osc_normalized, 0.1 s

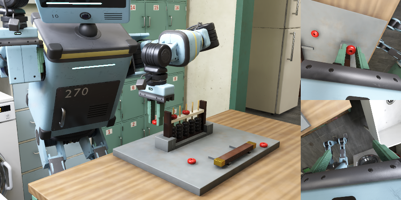R 314 -297 300, 0 0 -100, 0 -100 0, 110. L 485 64 131, 0 0 -100, -98 -20 0, 25. Base. Camera 1325 -510 476, -81 53 -26, 55 84 1

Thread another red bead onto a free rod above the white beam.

[0.000, 0.000, 0.000, 0.000, 0.000, 0.000, -1.00, -0.015, 0.092, 0.104, 0.000, 0.000, 0.000, 0.61, 0.000, 0.000, 0.000]
